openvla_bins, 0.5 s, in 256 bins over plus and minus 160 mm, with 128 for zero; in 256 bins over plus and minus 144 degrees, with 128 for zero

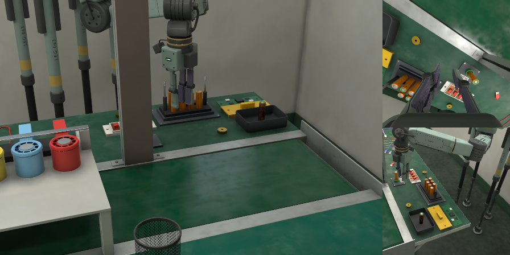R -29 -75 1299, 0 89 45, -64 34 -69, 28. Camera 633, 1 -89 -45

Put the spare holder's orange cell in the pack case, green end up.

61 145 107 128 130 129 60
